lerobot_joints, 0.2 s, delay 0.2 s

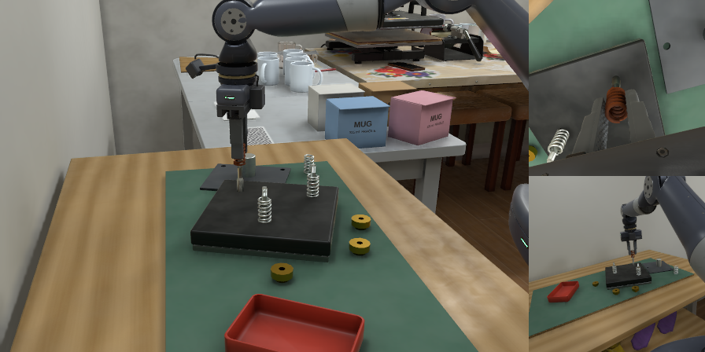R joints -9 58 37 -1 86 9, 678 99 129, -1 -1 -100, 0 -100 1, 21. Torso joints 535. Base. Camera 465 999 444, 17 -91 -37, -98 -18 0
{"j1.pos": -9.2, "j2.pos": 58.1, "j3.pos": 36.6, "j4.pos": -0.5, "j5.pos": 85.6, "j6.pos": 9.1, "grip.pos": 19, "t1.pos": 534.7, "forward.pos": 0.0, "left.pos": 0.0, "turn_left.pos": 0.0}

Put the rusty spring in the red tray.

{"j1.pos": -12.3, "j2.pos": 55.6, "j3.pos": 34.3, "j4.pos": -0.5, "j5.pos": 90.6, "j6.pos": 12.1, "grip.pos": 0, "t1.pos": 534.7, "forward.pos": 0.0, "left.pos": 0.1, "turn_left.pos": 0.0}
